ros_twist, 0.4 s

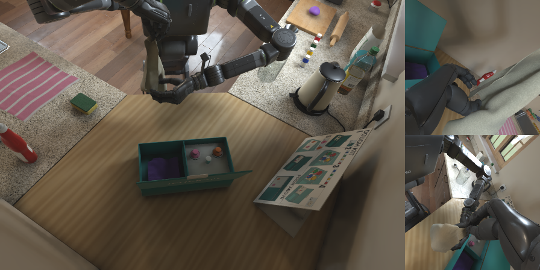R 373 -127 453, 0 0 -100, -17 99 0, 0, tips 16 43 125, 27 48 125, 8 52 127, -10 43 56, -22 42 51. L 396 -134 247, -40 -90 -18, -92 40 0, 34, tips 15 -23 124, 24 -71 125, 6 -71 125, -10 -40 66, -22 -39 59. Base. Camera 1045 -199 988, -49 22 -85, 22 97 12

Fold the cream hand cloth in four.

right_twist: {linear: {x: 0.000, y: 0.000, z: 0.000}, angular: {x: 0.00, y: 0.00, z: 0.00}}
right_gripper: {position: 0.000}
right_thumb: {thumb_x: 0.000, thumb_y: 0.000, thumb_z: 0.000}
right_index: {index_x: 0.000, index_y: 0.000, index_z: 0.000}
right_middle: {middle_x: 0.000, middle_y: 0.000, middle_z: 0.000}
right_ring: {ring_x: 0.000, ring_y: 0.000, ring_z: 0.000}
right_little: {little_x: 0.000, little_y: 0.000, little_z: 0.000}
left_twist: {linear: {x: -0.002, y: -0.005, z: 0.000}, angular: {x: 0.00, y: 0.00, z: 0.00}}
left_gripper: {position: 0.034}
left_thumb: {thumb_x: 0.000, thumb_y: 0.000, thumb_z: 0.000}
left_index: {index_x: 0.000, index_y: 0.000, index_z: 0.000}
left_middle: {middle_x: 0.000, middle_y: 0.000, middle_z: 0.000}
left_ring: {ring_x: 0.000, ring_y: 0.000, ring_z: 0.000}
left_little: {little_x: 0.000, little_y: 0.000, little_z: 0.000}
cmd_vel: {linear: {x: 0.000, y: 0.000}, angular: {z: 0.000}}
